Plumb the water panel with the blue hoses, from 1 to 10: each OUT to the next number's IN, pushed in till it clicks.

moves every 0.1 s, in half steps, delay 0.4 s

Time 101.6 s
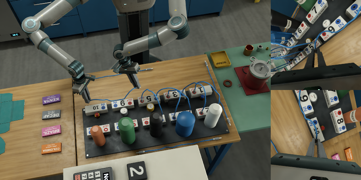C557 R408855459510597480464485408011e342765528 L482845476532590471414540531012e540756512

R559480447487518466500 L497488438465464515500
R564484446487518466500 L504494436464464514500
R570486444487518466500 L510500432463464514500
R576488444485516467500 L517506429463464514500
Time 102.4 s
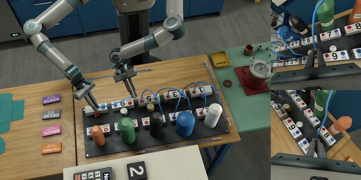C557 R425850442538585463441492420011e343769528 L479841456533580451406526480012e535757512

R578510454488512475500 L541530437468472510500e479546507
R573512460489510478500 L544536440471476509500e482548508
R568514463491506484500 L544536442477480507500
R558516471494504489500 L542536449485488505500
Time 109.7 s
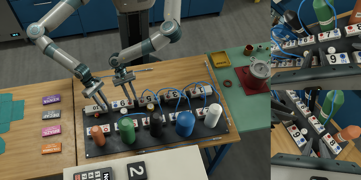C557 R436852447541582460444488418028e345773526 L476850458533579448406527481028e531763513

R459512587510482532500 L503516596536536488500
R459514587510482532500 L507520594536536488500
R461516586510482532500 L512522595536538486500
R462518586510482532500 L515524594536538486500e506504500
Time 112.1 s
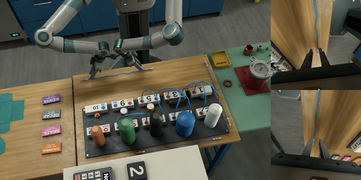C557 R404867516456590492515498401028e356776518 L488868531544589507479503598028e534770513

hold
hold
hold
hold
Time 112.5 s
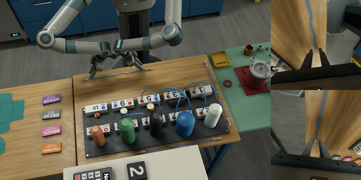C557 R403869518454588491518500402028e357778517 L489869533546589508482500598028e533772514

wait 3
R475514495497500511495 L527516506502500487495
R451530491495502525500 L552532511504500473500
R433540488494502533500 L570540515505500465500
R433538488494500533500e526526490 L568538514506500467500
R453530492495500525500e520520491 L550530511505500475500
R474520498 L528522508
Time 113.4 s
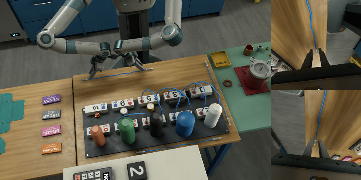C557 R402870517451587491517500402023e357778517 L491870533548587509482500598023e533772514

R490510501
hold
hold
R500502500500500500477 L503502501500502500477
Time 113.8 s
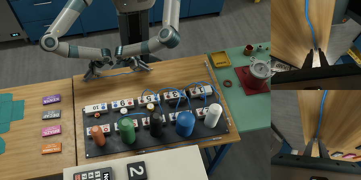C557 R392877516438578490517500401023e361782516 L500876535562577511482500598023e529778515

hold
hold
hold
hold
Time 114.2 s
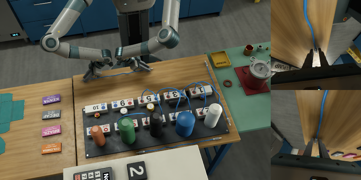C557 R391877516437577489517500401023e361783516 L501877535564576512482500598023e528780516

hold
R502488493496502495500 L497488490495496504500
R503474482494506489500 L493474479490490507500
R505464469490512482500 L487464466483484512500
R507462462488518475500 L482462457476478516500
R507464458484522469500 L478464452471474520500e534456489
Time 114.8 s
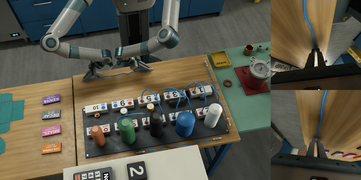C557 R391877515437577489517500401011e361783516 L501877535564576511483500599011e528780516

R508466453483524466500 L477466447468470523500e539454490
R509468451480526464500 L475468441466468524500e535456491
R511470444480526462500 L473468437466468524500
R512470439480526462500 L471466429465468522500
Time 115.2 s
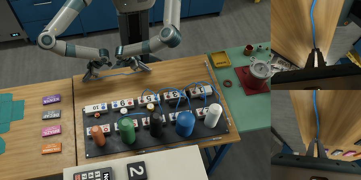C557 R392873511442581489511495401012e356779518 L499873530559580510476506597011e531775515

R511468436480524462500 L468466428466470524500
R511466431480524462500 L467464422465470522500
R513464429480524462500 L466464421466470524500
R514464426480526464500 L467464416466470524500
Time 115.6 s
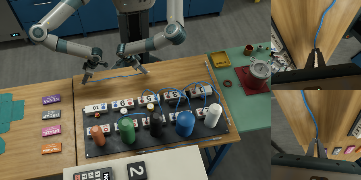C557 R393869503457589488495484401012e347772525 L495868521547588503458519589011e537768513

R515464422480526464500 L467464412464470524500
R516466419480524462500e477480526 L469464409463470522500e508478499
R515466417480524462500 L468464407463470522500e504480499
R519466414480524462500 L467466405463470522500e497484499
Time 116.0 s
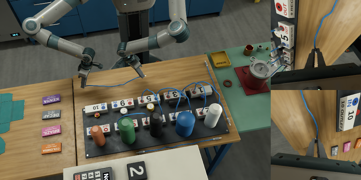C557 R394864492474595482478476405012e339768532 L489863509537593494441528576011e541763512

R519466414480526462500 L469466405463470522500
R520468412480526462500 L473468404463472522500
R521470409480524464500 L474470401463472522500
R522472407480524464500 L476474400464472524500
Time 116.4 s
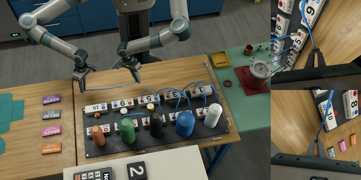C557 R396859479490596475460473413012e335764537 L484858494527594481426533559012e543760512

R522474407480524464500 L480476399464472524500
R524478404480524462500 L485480400463472522500e492512501
R526482405480524462500 L487482399463472522500
R526484405480524462500 L491486400461472523500
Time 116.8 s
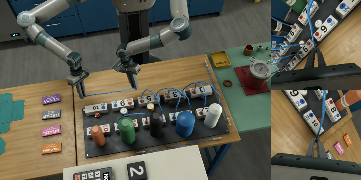C557 R399854465505593465443474423012e333764539 L479853479520592466414533539012e544758512

R529488407480524464500 L493492401462472525500
R528492409480524464500e524526476 L499496406462474525500
R529496413480524464500 L503500411464474524500
R527500420481522466500 L505504418467476521500e483542506
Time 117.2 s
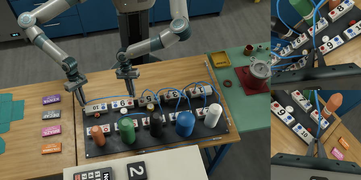C557 R402851450517587454428479434012e334766539 L475850462515586452405527519012e543760512

R525504429484520469500 L507508424468478519500e479542507
R526508431485516473500 L508512428472480517500e477544507
R525512435489514478500 L510516432475484514500e475544508
R525516441491510484500 L511520438483488512500e475540508
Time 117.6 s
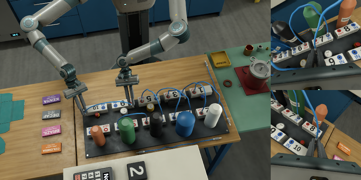C557 R406850434527577442417488446012e337770536 L474849447512577437401515499012e542766513

R521516449 L512520446488492508500
R517516461496504495500 L512518458
R512512473 L508516472
R508508487 L505508484
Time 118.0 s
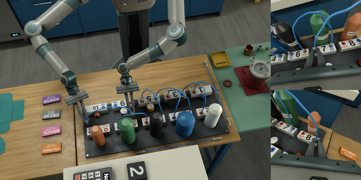C557 R410852422532567433411498455012e341776532 L475851434513568428401504486012e539772514

hold
hold
hold
L503498503
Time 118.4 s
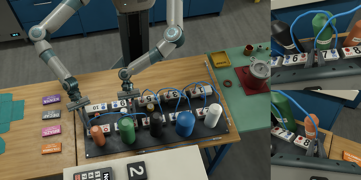C557 R413855415533564431409500458012e346780528 L476855426513565425402500482012e536777515

hold
hold
hold
hold
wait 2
